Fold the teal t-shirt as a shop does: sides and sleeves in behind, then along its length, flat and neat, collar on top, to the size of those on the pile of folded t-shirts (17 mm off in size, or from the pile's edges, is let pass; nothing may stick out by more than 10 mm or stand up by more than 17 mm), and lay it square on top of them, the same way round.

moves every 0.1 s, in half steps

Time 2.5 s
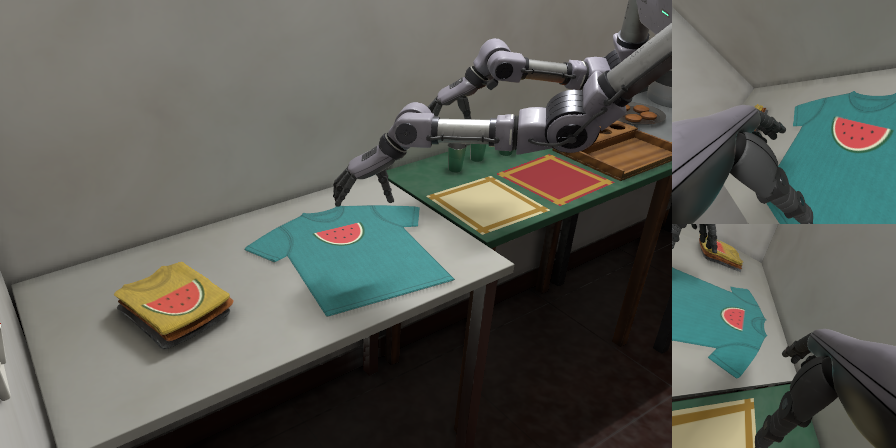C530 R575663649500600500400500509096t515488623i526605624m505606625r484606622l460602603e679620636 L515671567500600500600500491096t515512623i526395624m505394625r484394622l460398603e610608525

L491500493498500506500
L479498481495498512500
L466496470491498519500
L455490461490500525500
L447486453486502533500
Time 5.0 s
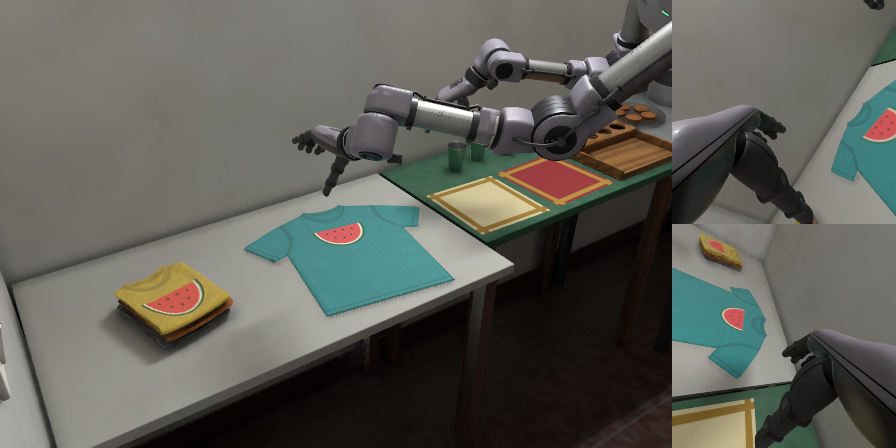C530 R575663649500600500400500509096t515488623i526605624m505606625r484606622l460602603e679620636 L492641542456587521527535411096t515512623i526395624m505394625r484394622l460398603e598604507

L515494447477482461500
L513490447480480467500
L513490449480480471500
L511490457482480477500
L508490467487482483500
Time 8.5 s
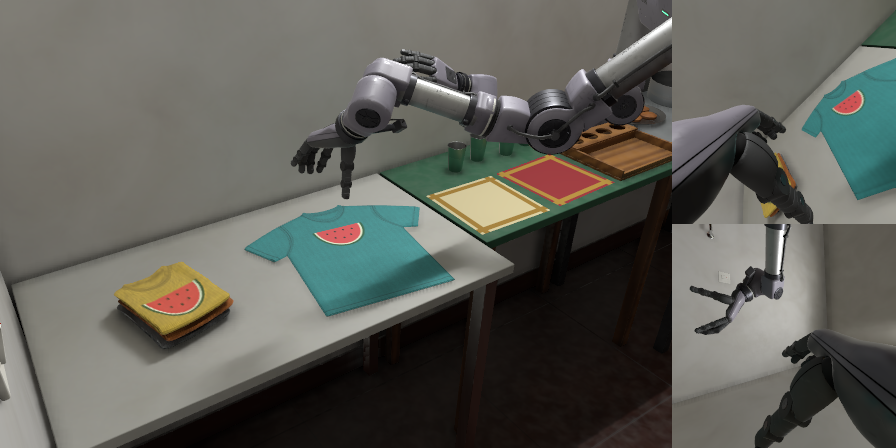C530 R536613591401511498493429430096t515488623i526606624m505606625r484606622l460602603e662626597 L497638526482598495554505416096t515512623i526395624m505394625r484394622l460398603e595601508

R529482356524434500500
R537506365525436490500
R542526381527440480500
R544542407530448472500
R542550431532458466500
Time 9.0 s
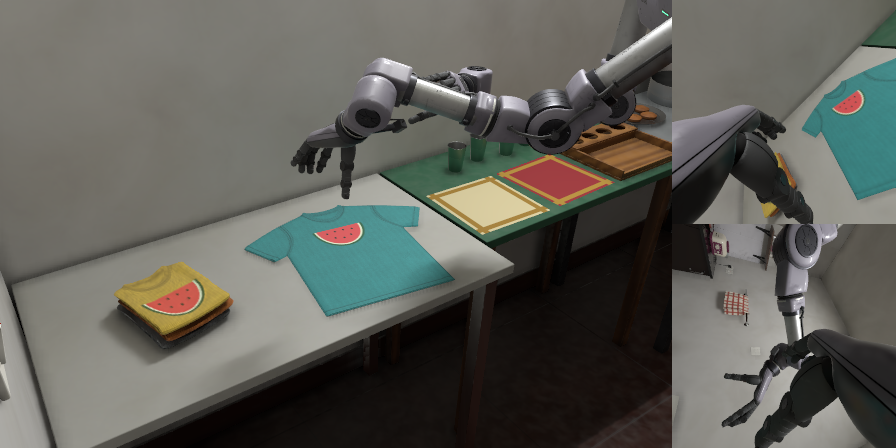C530 R546618558415530456523447419096t515488623i526606624m505606625r484606622l460602603e657625595 L497638526482598495554505416096t515512623i526395624m505394625r484394622l460398603e595601508

R539556449534468462500
R536560464533476460500
R533560480531482460500
R532558492532488462500
R528552500530492464500
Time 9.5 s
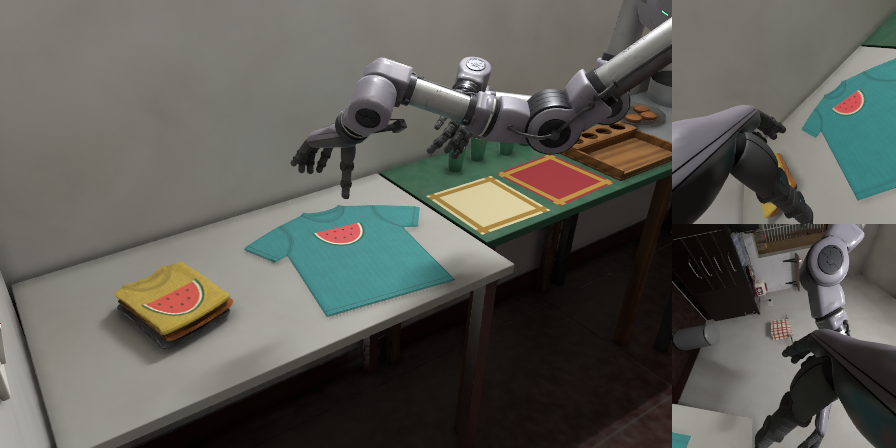C530 R556635551440568458523464409096t515488623i526605624m505606625r484606622l460602603e653625594 L497638526482598495554505416096t515512623i526395624m505394625r484394622l460398603e595601508

R524546504528496466500
R519540509524500470500
R515532511521502477500
R513524511517502481500
R511518509511502485500
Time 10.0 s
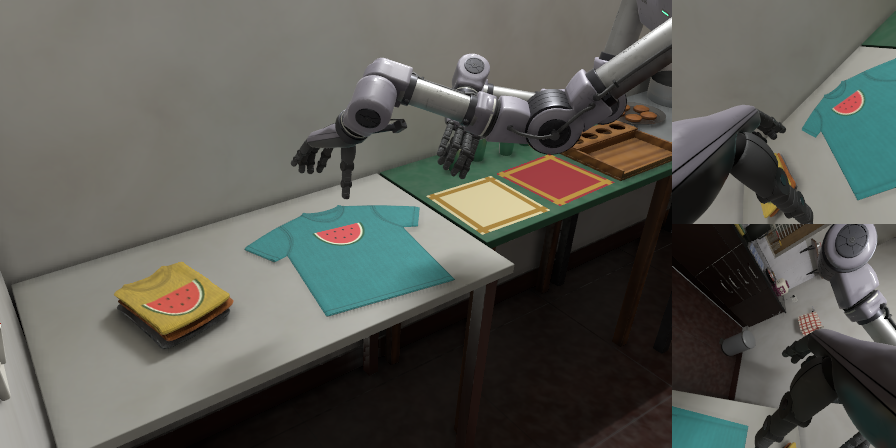C530 R561644554457586473516477404096t515488623i526605624m505606625r484606622l460602603e651624594 L497638526482598495554505416096t515512623i526395624m505394625r484394622l460398603e595601508

R506510506507502489500
R504506504
hold
hold
hold
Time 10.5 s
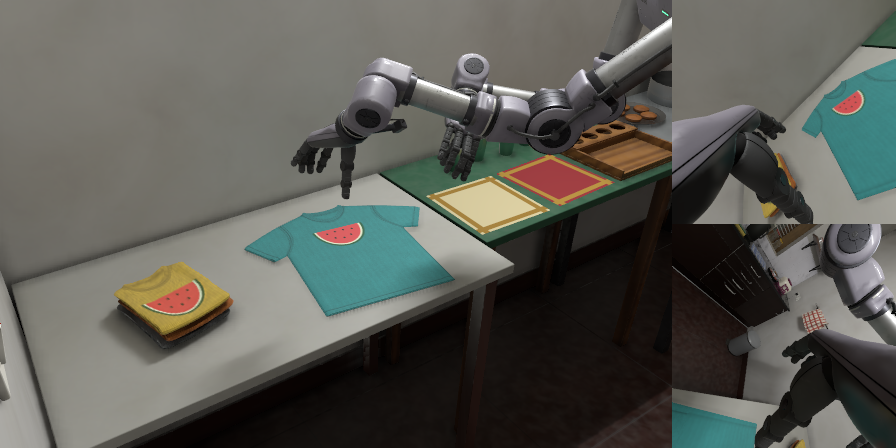C530 R562646555459588475514479403096t515488623i526605624m505606625r484606622l460602603e651624594 L497638526482598495554505416096t515512623i526395624m505394625r484394622l460398603e595601508

R500502500 L500502500
R500510500e500510500 L500510500e498508498
R500520500e500522500 L500520500e498520498
R500532500e500532500 L500530500e498532498
R500540500e500538500 L500540500e500538498
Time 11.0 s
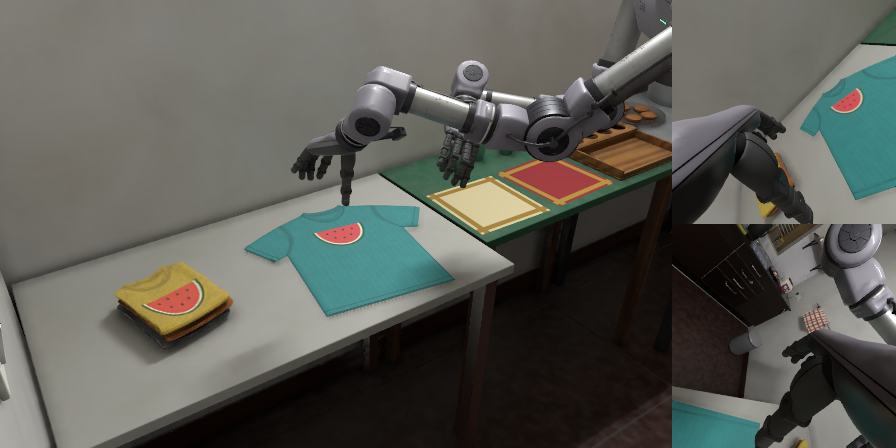C530 R562651555459588475514479403096t515488623i526605624m505606625r484606622l460602603e651628594 L497643526482598495554505416096t515512623i526395624m505394625r484394622l460398603e595605508

R500550500e502542500 L500550500e500542498
R500552500e502544500 L502552500e500544498
R500550500e502544500 L500550500e500544498
R500540500e500542500 L500542500500500500500e498542498
R500540500e500542500 L500540500e498542498
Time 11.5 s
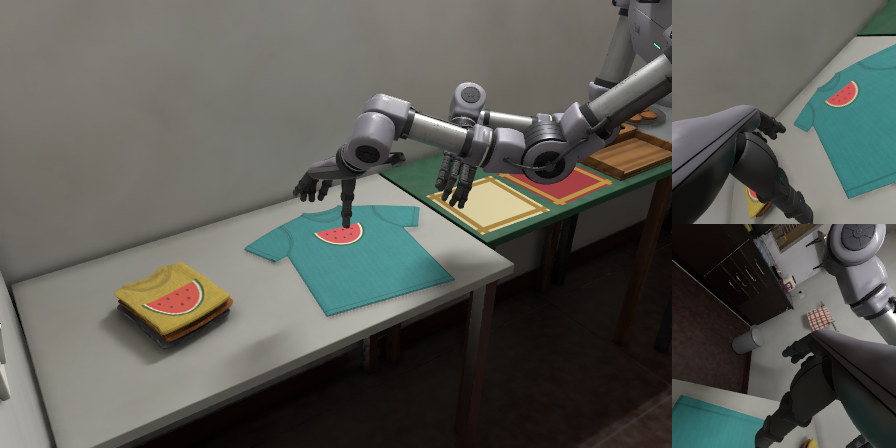C530 R562663555459588475514479403096t515488623i526605624m505606625r484606622l460602603e651639594 L497656526483598495554505416096t515512623i526395624m505394625r484394622l460398603e595616508

R500542500e500542500 L500540500e500542498
R500542500e500542500 L500542500e500542498
R500542500e500542500 L500542500e500540498
R500542500e500542500 L500542500e500542500
R500540500e500542498 L500540500e500542500
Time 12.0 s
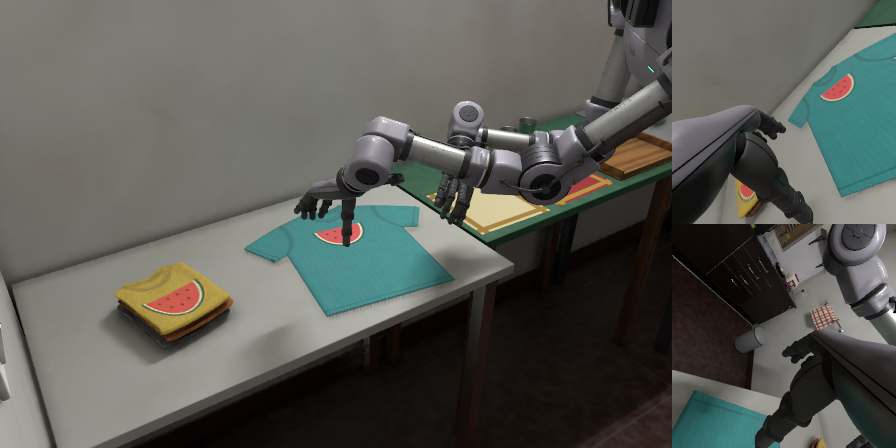C530 R562674555459588475514479403096t515488623i526605624m505606625r484606622l460602603e651650594 L497667526482598495554505416096t515512623i526395624m505394625r484394622l460398603e595627508

R500540500e500542500 L500540500e500542500
R500540500e500542498 L500540500e498542500
R500542500e500544500 L500542500e500542498
R500542500e500542500 L500542500e500542498
R500542500e500542500 L500542500e500542498
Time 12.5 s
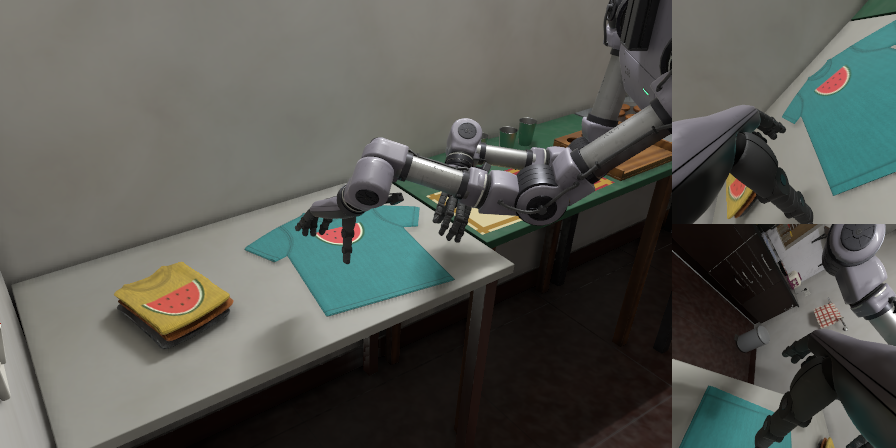C530 R562685555459588475514479403096t515488623i526605624m505606625r484606622l460602603e651661594 L497677526482598495554505416096t515512623i526395624m505394625r484394622l460398603e595638508

R500544500e500544500 L500544500e500544500
R500542500e500544500 L500544500e500542500
R500542500e500544500 L500542500e498542500
R500542500e500542500 L500540500e498542500
R500540500e500542498 L500540500e500542500
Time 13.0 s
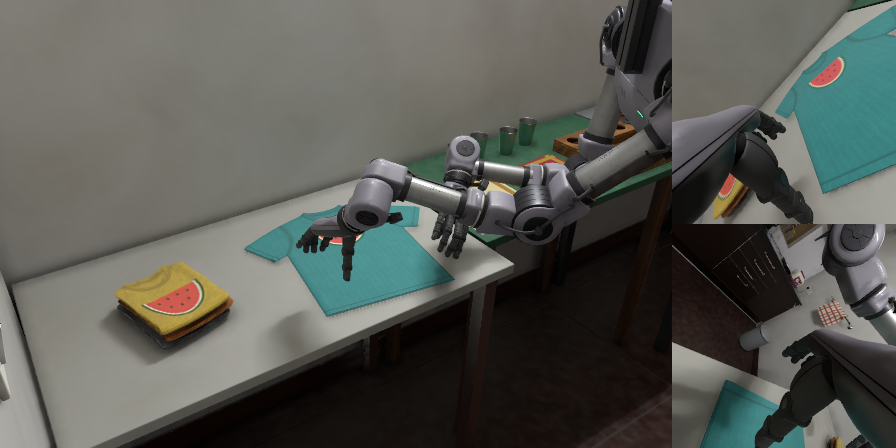C530 R562696555459588475514479403096t515488623i526605624m505606625r484606622l460602603e651672594 L497688526482598495554505416096t515512623i526395624m505394625r484394622l460398603e595649508

R500536500e498544498 L500538500e498542500
R500526500e498538498 L500526500e498538500
R500514500e498522498 L498512500e498522500
hold
L500502500
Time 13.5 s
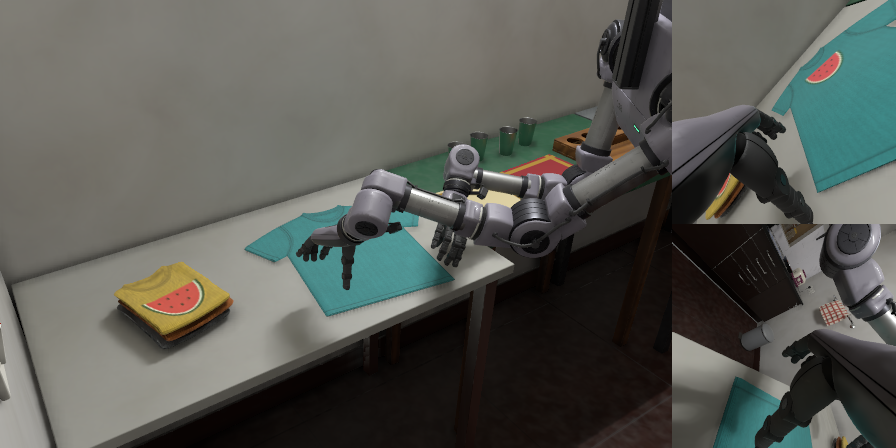C530 R562700555459588475514479403096t515488623i526605624m505606625r484606622l460602603e650679594 L497693526482598495554505416096t515512623i526395624m505394625r484394622l460398603e595656508

hold
hold
R500502500
Rt500503501i500497501m500497500r500497500l500498501 L500504500t500497501i500503501m500503500r500503500l500502501
R500504500t500506501i499494501m500493500r501493500l501495502 L500506500t500494501i499506501m500507500r501507500l501505502
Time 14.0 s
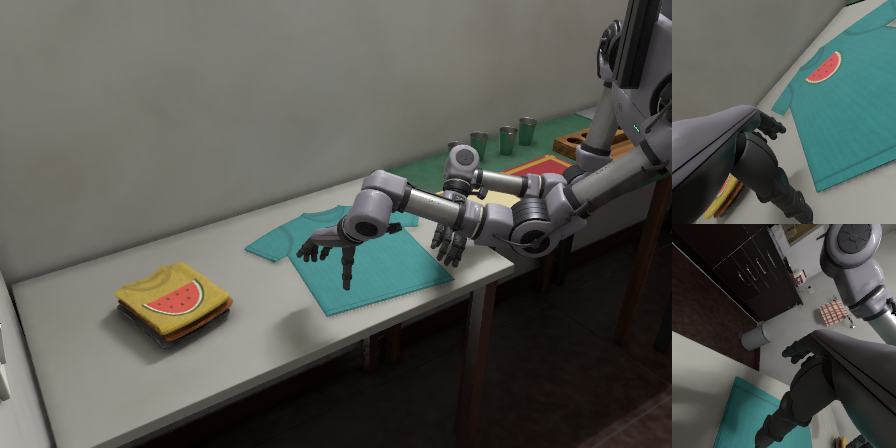C530 R562701555459588475514479403096t515489623i526604625m505605625r484604622l461601604e650679594 L497693526482598495554505416096t515511624i526396625m505395625r484396622l461399604e595656508

R500506500502500500500t500509501i499491501m500490500r501491500l501493503 L500508500t500491501i499509501m500510500r501509500l501507503
R500508500502498502500t500510500i499490500m500489500r501490500l501494503 L500510500t500490500i499510500m500511500r501510500l501506503
R500506498t500511500i499490500m500490500r501490500l501495503 L500512500500502500500t500490500i499510500m500510500r501510500l501505503
R500508500t500511500i499490500m500490500r501489500l501493503 L500514502t500489500i499510500m500510500r501511500l501507503
R500508500502498500500t500511500i499490500m500489500r501489500l502493502 L500514502t500489500i499510500m500511500r501511500l502507502
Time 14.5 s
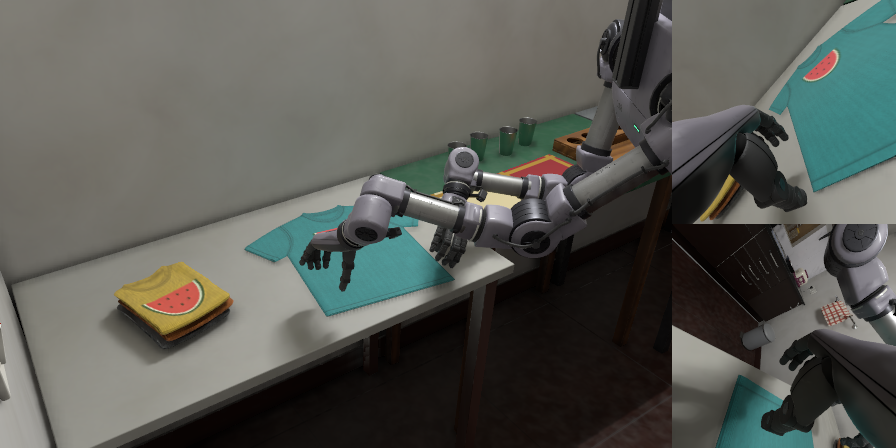C530 R562702555459588475515480403067t515506624i524587626m505588625r486588622l463591608e651679594 L497696526482598495553505415067t515495624i524413626m505412625r486412622l463409608e595656508

R500508500t500511500i499490500m500489500r501489500l502492501 L500514502t500489500i499510500m500511500r501511500l502508501
R500508500502498502500t500503500i500500499m500499500r500495500l502492500 L500516500t500497500i500500499m500501500r500505500l502508500
R500508500502498502500t501515498i500494499m500497499r500496500l502492500 L500516500t500485498i500506499m500503499r500505500l502508500
R500508500502498502500t499500500i500498500m500497500l500499500 L500516500502502500500t499500500i500502500m500502500r500502500l500501500
R498508500502498502500t500502500i500495500m500495500r500497500l500498500 L500516502t500498500i500505500m500505500r500503500l500502500
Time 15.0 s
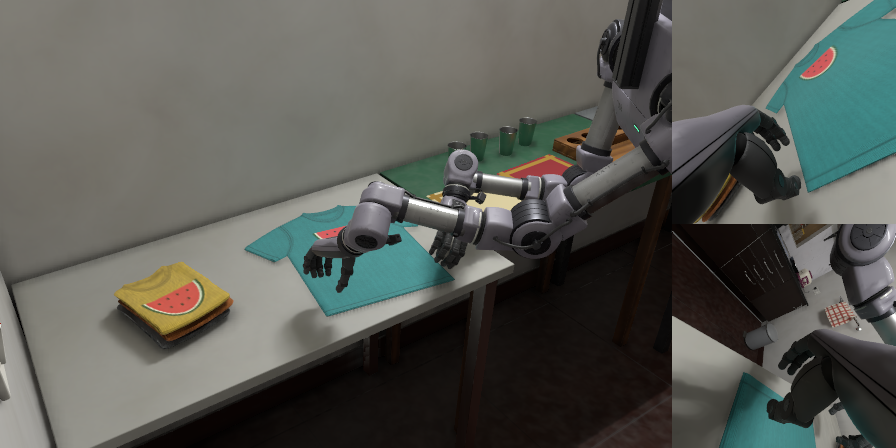C530 R562704555458588477518482403047t515517624i523579625m505580625r486579622l465581609e651679594 L497700526483598496552506415047t515483624i523421625m505420625r486421622l465419609e595656508

R498510500t500500501i500499500m500500501l501497500 L498516500t500499500m500501500l501502500
R500510500504498502500t501517497i499492499m500497499l501497500 L500516500t501481497i499509499m500503499
R500510500t500499500i500499500m500499500 L500516500t500499500i500501500m500502500
R500510500t499496500m500498500 L500516500500502500500t500505501l500501500
R500510500502498502500 L500516502
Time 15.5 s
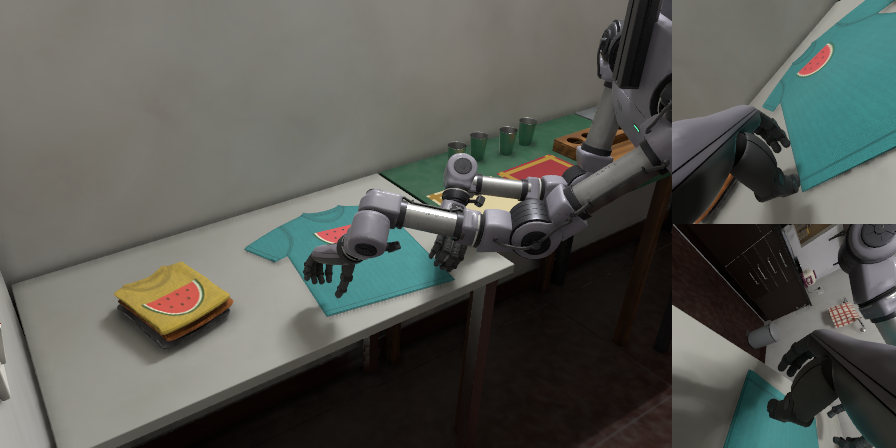C530 R561707555458588478519485403043t515518624i523576625m505577625r486578622l465578609e651679594 L497704526483598496551506414042t515481624i523424625m505423625r487423622l465422609e595656507

R500508500 L500516502
R500508500 L500516502
R500508500502500500500 L500514500
R500508500502498502500 L500512500
R500506500502498502500 L500512500500502500500
